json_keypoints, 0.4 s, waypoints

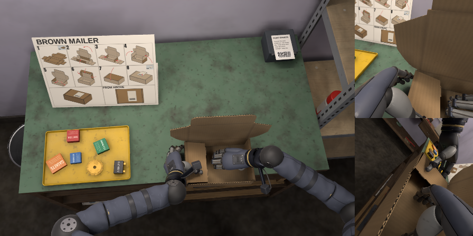R 491 -15 17, 19 1 -98, 6 100 2, 81, tips 14 -2 124, 19 94 125, 4 94 125, -12 95 122, -28 96 107. L 512 129 63, 20 -54 -81, -86 -49 12, 96, tips 19 13 123, 21 -103 125, 4 -102 125, -12 -103 122, -28 -102 103. Base. Camera 213 201 1266, 36 -3 -93, -8 -100 0
{"right": {"points": [468.5, -16.1, 134.5, 488.1, -66.1, 15.9, 493.7, 35.2, 17.5], "thumb": [14.1, -2.4, 123.8], "index": [19.0, 93.7, 125.2], "middle": [3.9, 94.2, 125.2], "ring": [-12.5, 95.0, 121.7], "little": [-27.9, 96.0, 106.6]}, "left": {"points": [487.5, 194.4, 160.6, 461.8, 100.4, 69.6, 561.8, 157.7, 56.2], "thumb": [19.2, 13.3, 122.7], "index": [20.9, -102.5, 125.2], "middle": [4.0, -102.3, 125.2], "ring": [-12.4, -103.0, 121.8], "little": [-27.7, -102.2, 103.5]}, "base": [0.0, 0.0, 0.000]}

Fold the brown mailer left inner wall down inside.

{"right": {"points": [469.5, -17.5, 123.6, 488.2, -67.5, 5.2, 493.1, 31.8, 5.8], "thumb": [15.1, 0.0, 124.8], "index": [21.2, 93.7, 125.5], "middle": [3.9, 94.4, 125.2], "ring": [-12.4, 95.2, 121.7], "little": [-27.7, 96.5, 106.0]}, "left": {"points": [488.6, 194.4, 158.8, 468.7, 103.7, 66.7, 558.3, 155.1, 55.3], "thumb": [14.5, 6.5, 123.9], "index": [21.0, -102.5, 125.8], "middle": [4.1, -102.8, 125.2], "ring": [-12.4, -102.5, 121.7], "little": [-27.7, -102.3, 103.4]}, "base": [-0.1, 0.0, 0.000]}
